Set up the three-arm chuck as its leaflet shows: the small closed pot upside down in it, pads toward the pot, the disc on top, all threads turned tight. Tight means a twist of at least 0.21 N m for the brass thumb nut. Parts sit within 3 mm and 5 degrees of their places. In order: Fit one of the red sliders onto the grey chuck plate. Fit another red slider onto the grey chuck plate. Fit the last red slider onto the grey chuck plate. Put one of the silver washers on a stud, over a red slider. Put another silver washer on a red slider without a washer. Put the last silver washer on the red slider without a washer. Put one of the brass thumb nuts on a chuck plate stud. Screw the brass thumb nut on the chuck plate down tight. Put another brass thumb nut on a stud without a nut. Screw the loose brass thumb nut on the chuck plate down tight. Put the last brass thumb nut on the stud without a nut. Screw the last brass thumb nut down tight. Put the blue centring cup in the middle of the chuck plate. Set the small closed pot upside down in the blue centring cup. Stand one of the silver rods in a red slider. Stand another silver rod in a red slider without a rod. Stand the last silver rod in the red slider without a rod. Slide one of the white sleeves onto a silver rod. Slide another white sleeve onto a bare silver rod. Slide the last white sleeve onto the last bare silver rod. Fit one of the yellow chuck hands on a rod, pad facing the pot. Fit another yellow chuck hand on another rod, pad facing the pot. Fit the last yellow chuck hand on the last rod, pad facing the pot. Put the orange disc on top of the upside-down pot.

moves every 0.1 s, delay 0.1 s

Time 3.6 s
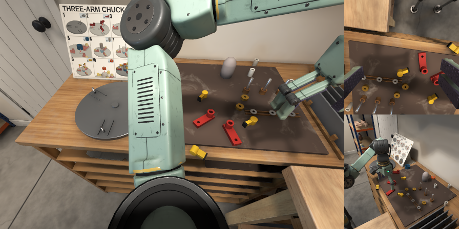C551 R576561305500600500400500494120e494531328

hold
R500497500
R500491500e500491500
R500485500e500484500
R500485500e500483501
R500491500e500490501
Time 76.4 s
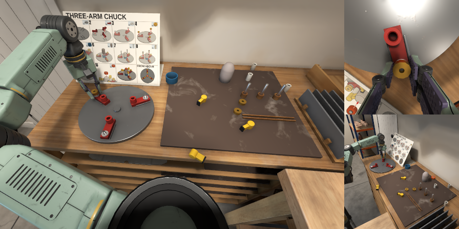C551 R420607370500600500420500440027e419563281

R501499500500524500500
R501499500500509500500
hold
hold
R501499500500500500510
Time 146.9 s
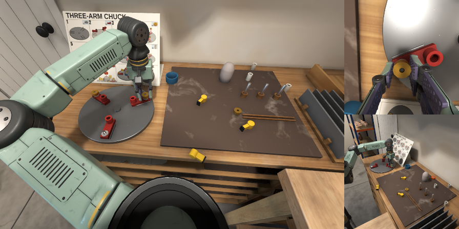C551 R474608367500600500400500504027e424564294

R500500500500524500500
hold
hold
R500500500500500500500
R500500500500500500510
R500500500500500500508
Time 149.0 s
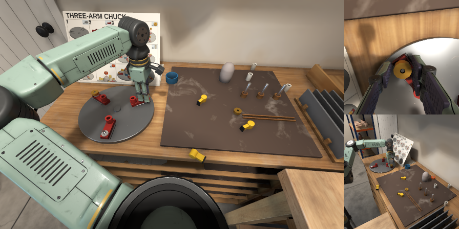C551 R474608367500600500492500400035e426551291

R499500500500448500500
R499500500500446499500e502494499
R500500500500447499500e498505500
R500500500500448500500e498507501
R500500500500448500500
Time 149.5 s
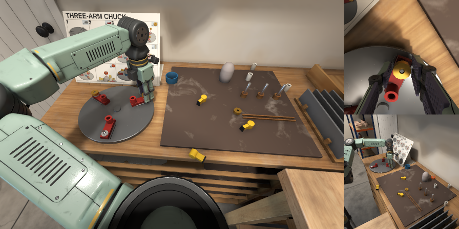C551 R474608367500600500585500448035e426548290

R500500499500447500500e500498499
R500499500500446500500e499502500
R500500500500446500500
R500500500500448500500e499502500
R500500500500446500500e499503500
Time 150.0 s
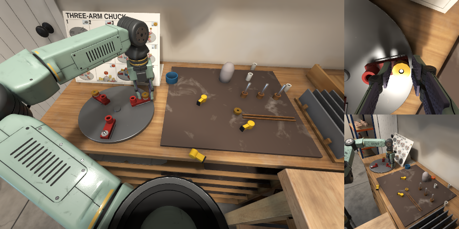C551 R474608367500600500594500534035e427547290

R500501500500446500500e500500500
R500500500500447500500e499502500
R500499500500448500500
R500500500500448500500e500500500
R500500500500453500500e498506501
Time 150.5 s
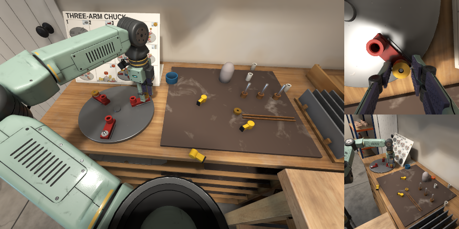C551 R474608367500600500522500598035e427547290

R501500500500461500484
R500500500500476500500
hold
hold
R500500500500500500500
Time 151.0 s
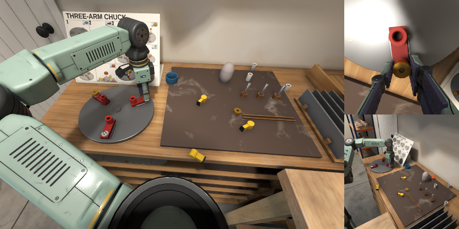C551 R474608367500600500465500594028e426547290

hold
hold
hold
R500500500500503500500
R500500500500517500500
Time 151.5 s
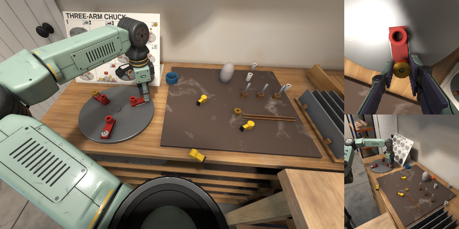C551 R474608367500600500465500594027e427547290

R500500500500533500500
R500500500500544500500
R499500501500550500500
R499500501500552500500e497517504
R499500501500553500500
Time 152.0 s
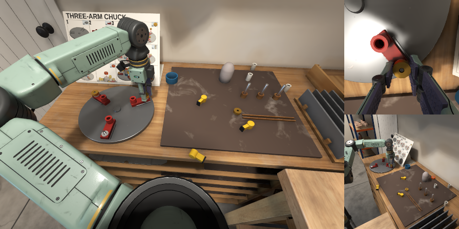C551 R474608366500600500527500596027e425552291

R499500501500553500500
R500500501500552500500
R500500502500554500500
R500500502500553500500
R500500502500552500500
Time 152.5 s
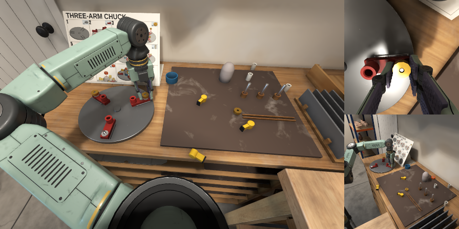C551 R474608366500600499596500529027e424559292

R500500502501554500500
R500500502501554500500e500497499
R500500502501554500500
R501500502500553500500
R501499502500552500500
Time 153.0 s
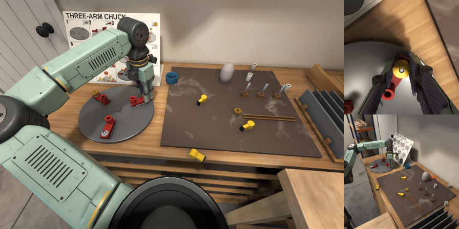C551 R474608367500600499576500435027e424561293

R501499502501553500500e500497499
R501499501501553500500e500492497
R501499501500553500500
R501499501500553500500
R501500501500555499500e500503501
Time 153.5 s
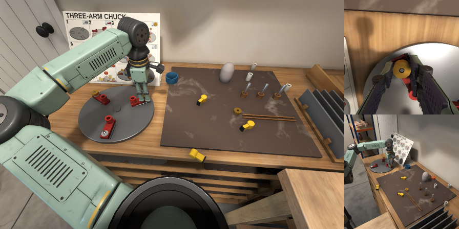C551 R474608367499600500488500401028e424561293

R501500501500554500500e500494498
R501500501501554500500
R500500501500554500500
R500500501500554499500
R501500501500554500500
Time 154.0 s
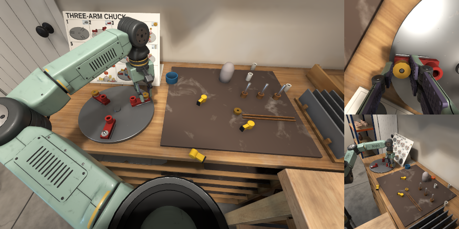C551 R474608366500600500410500457028e424562293

R501500500501548500500
R501500500500542500500
R501500501500525500500
hold
hold
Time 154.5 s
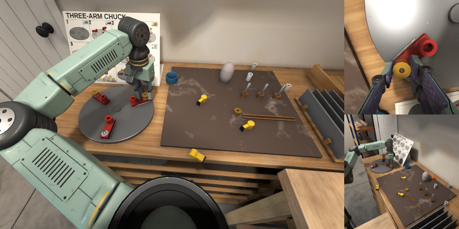C551 R474608367499600500405500532028e424566294

hold
R500500500500501499510
hold
hold
R500500500
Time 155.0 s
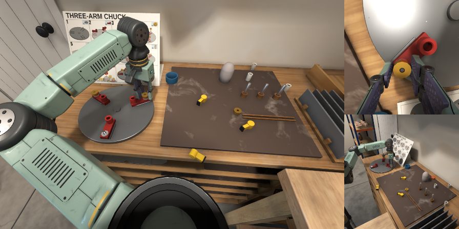C551 R474608367500600500406500534038e424566294

hold
hold
R501489500
R504478499500499500504e504478500
R516473497500496500500e507473503
R529474494500493500500
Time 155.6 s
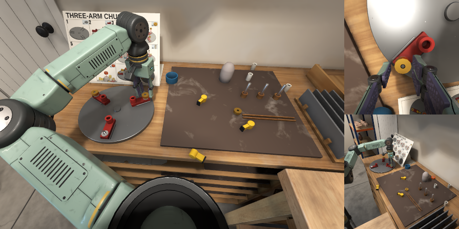C551 R475603366500600500406500534038e425562294

R541484493500488500500
R547496491500484500500
R550500491500481500500
R549501491500480500500
R550501491500479499500
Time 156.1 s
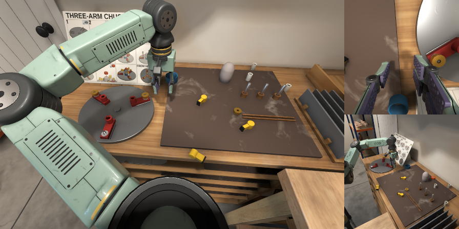C551 R497596363500600500400500510042e432553302

R550501490500478499500
R549501490500478499500
R549501490500478499500
R549501491500477499500e530492522
R550500491500477499500e533499525
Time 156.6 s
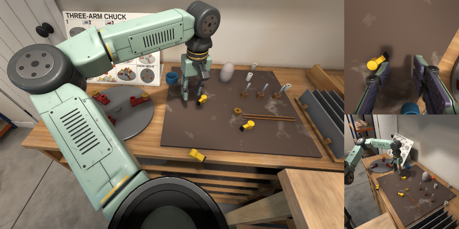C551 R524597358500600500405500470042e446545313

R549501491499478500500e534497523
R549501491500478499500e536501523
R550501491500479499500e538505523
R549502491500480499500e539501519
R545505492500483500500e537495513
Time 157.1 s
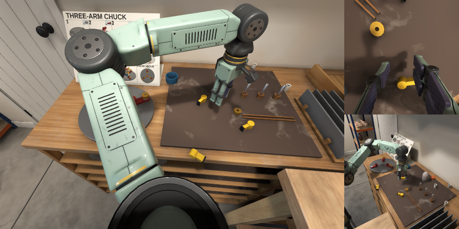C551 R551597353500600500425500433042e465545327

R540508492500485500500e533496510
R525512495501490499500e520502507
R513514498501495499500
R504509500
hold
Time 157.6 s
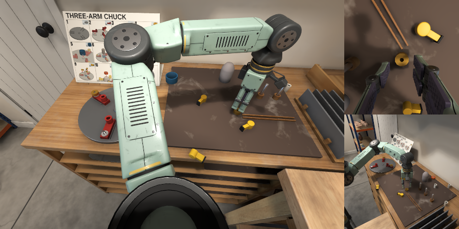C551 R568602350499600500443500418042e480545332

hold
R499500500
hold
hold
R500506499
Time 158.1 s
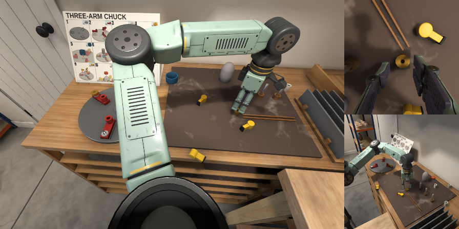C551 R569603350500600500443500418042e480545332

R499512499
R499516499
R500516500
R500514500
R500510500
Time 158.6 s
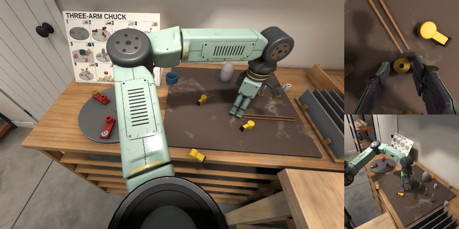C551 R568609349500600500443500418042e480548333

R500505500
hold
R500500500
R500500500500500500478
hold
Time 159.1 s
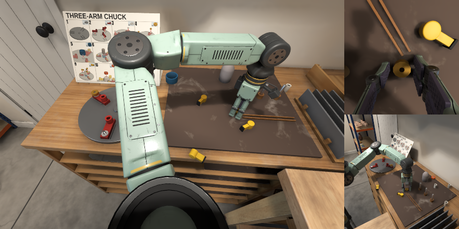C551 R568612349500600500443500418042e480549333

hold
hold
hold
hold
hold
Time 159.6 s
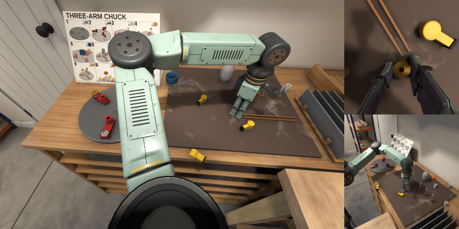C551 R568612349500600500443500418028e480549333

hold
hold
hold
R497489499
R492479498500498500500
R480477496500489500500e481491491
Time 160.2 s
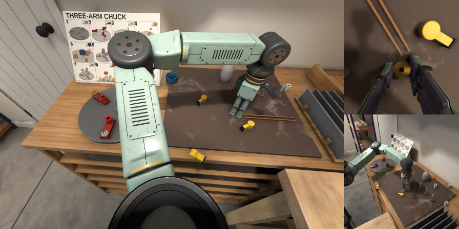C551 R567609349500600500443500418028e478547332

R470481493499478500500e471500490
R464488493499471500500e466500487
R464495492499468500500e467494483
R465497492500467501500e468500484
R466498492500467501500e469507486
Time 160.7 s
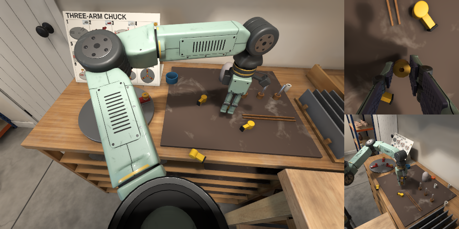C551 R553602346501600500480500402028e464545326

R467499493499467500500e471502483
R468498494499467500500e472493478
R469497493500467500500e475491476
R469498493500467501500e475500479
R470498494499468500500e476508482
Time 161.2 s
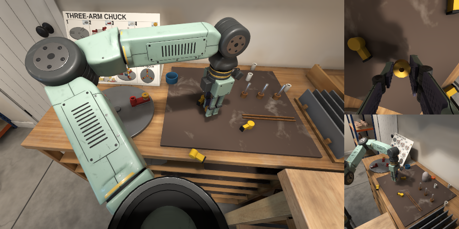C551 R533601341500600501547500412028e445545313

R471498494499468500500e478502479
R471498494500467501500e480493475
R471498493500467501500
R472498494500468500500e481501476
R472498494499467500500e480508478
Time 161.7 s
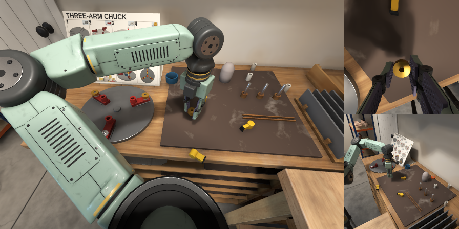C551 R519600338500600500586500449028e436544302

R472499494499467500500e483503476
R472498494500467500500
R472498493500468501500
R472498494499467501500e488493470
R473498494500468500500e486508476
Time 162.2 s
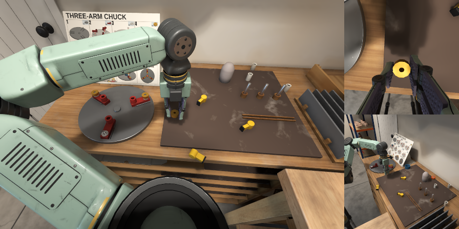C551 R503599335500600500600500509028e427544287

R471498494500467500500e486509474
R471498494500468500500
R472498494499468501500
R472498494499468501500
R472498494500468500500e495497470
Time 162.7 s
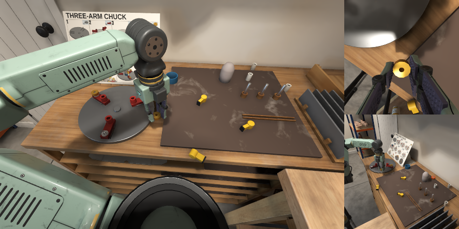C551 R488598331500600500575500566028e421544271

R470498493500467500500e492509473
R470498493500468500500e493509475
R469498494500467500500e497501472
R470498493500468501500
R469498493500468501500
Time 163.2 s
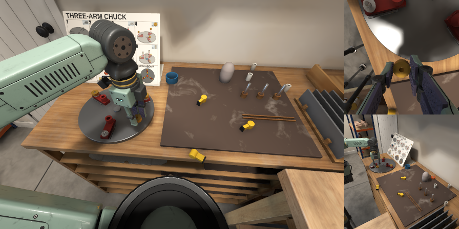C551 R472597328501600500523500597028e418545255

R468498493500467500500
R467498493500468500500e503496473
R465498492500468501500e499508479
R465501493499469500500e498510481
R468506493499471500500e501504483
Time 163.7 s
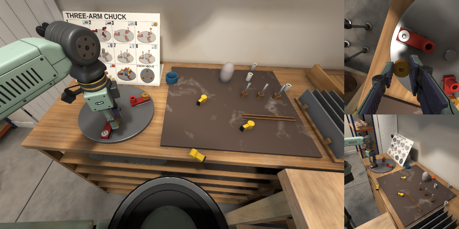C551 R454596323500600500463500593028e419543240

R478510495500480501500
R489512498500490501500
R497509499500497500500
hold
R500500500
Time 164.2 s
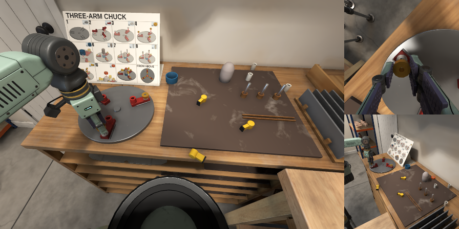C551 R444600321501600500436501577028e419545235

hold
hold
R500503500
R500506499
R500508499
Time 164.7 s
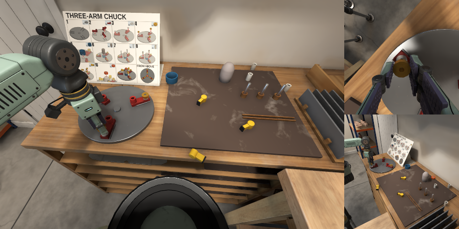C551 R444601321501600500436500577028e419546235

R500508500
R500508500
R500508500
hold
hold
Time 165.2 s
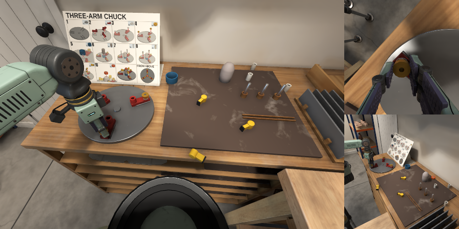C551 R444606321501600500436501577028e418547234

hold
hold
R500500500500516500500
R500500500500534500500
R500500500500545500500
R500500500500550500500e493522504
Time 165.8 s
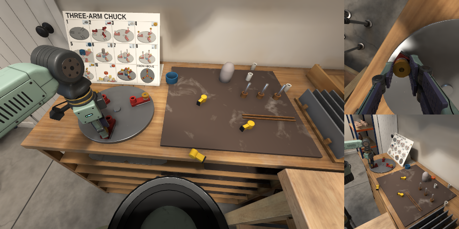C551 R444606321501600500457501590028e417550235

R500500500500552500500
R500499500500554500500
R500499500500552500500e499502500
R500499500500552500500
R500499500500553500500e501495499
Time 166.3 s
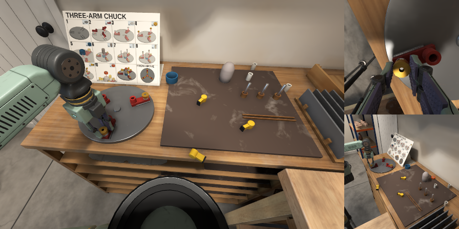C551 R444606321500600499551501586028e415558237

R500499501500554500500e501496501
R500499501500553500500e499503501
R500499501500554500500e500500500
R500499501500552500500
R500499501500554500500e501496500
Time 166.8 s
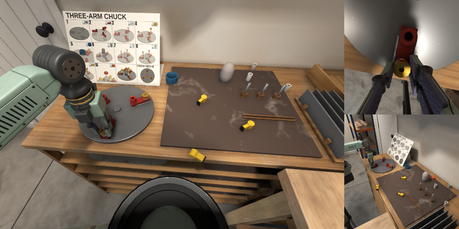C551 R444606321500600499600500504028e415558237

R501499501500554500500e501496500
R501499501500553500500e499503501
R501499501500554500500e500499500
R501499501500552500500
R501499501500553500500e501496500
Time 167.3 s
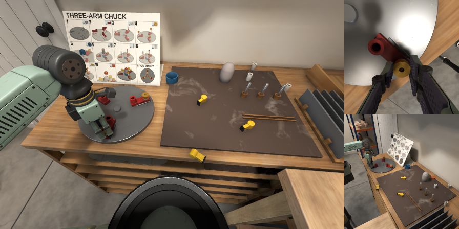C551 R444606321499600500557500418028e415559237

R501499500500554500500e501497500
R501499500500553500500e499504500
R501499500500552500500e501498501
R501499500500552500500
R501499500500553500500e501496500
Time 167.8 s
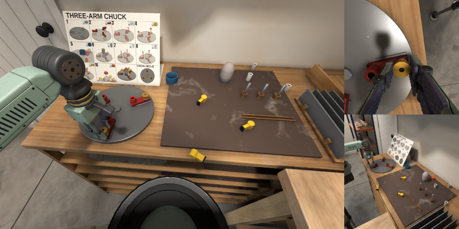C551 R444606321500600500462500408028e415559236

R501499500500553500500e501496500
R501499500500552500500
R501499500500549500500
R501499500500541500500
R501499500500523500500
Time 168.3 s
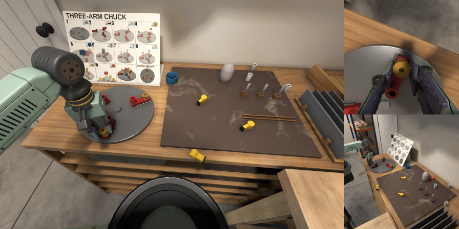C551 R444606321500600501402500480028e414563237

R501499500500508500500
hold
hold
R501499500500500500510
R501499500500500500508
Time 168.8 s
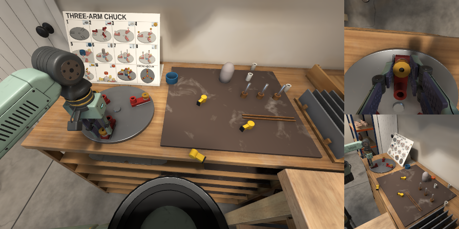C551 R444606321500600501400500501028e414565238

hold
hold
hold
hold
R500500500500491500500
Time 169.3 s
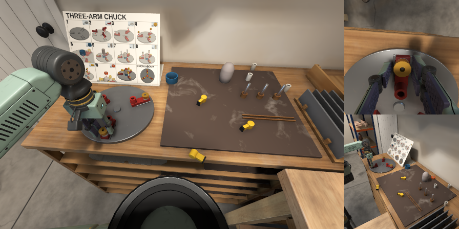C551 R444606321500600501400500501036e414565238

R500500500500474500500
R500500500500460500500
R500500500500452500500e505479495
R500500500500449500500
R499500500500447500500
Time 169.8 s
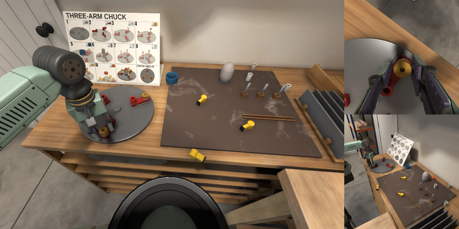C551 R444606321500600500419500441036e415559237

R500500500500447500500
R500501500500446500500
R500501500500447500500
R500500500501446500500e506485497
R499500500501446500500e503493498
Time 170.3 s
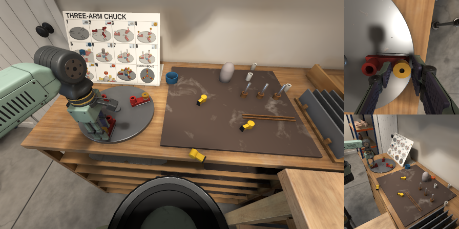C551 R444606321499600500507500400036e418548235

R500500500500446500500e500499500
R500500500500446500500e499502501
R500501500500446500500e499503500
R499500500501447500500e499503500
R500500500500447500500e499502500
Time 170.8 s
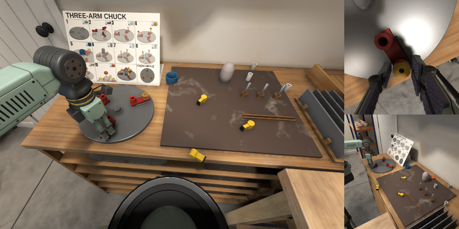C551 R444606321500600499589500454036e419546235

R500501500500447500500e499502500
R500501500500446500500
R500500499500446500500e500500499
R500500499500445500500e500501499
R500501500500445500500e498505500
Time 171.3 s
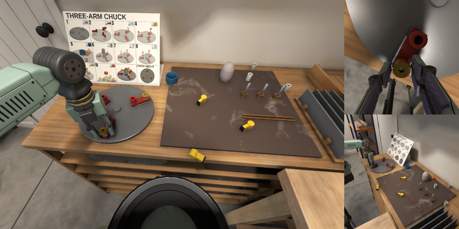C551 R444607321500600499587500550036e419546235

R500500500500446500500
R501500500500447500500e500500500
R501501500500446500500e500500500
R500501500500447500500e499504500
R500500500500446500500e501498499
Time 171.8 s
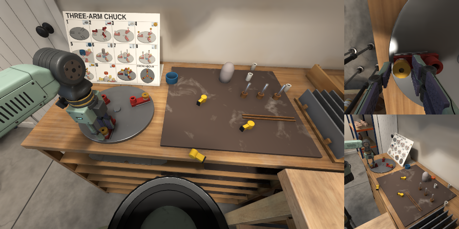C551 R444607321501600500503500600036e419547234

R501500500500450500500
R500501500500454500500e505488499
R500501500500468500484e501498500
R500500500500485500500
hold
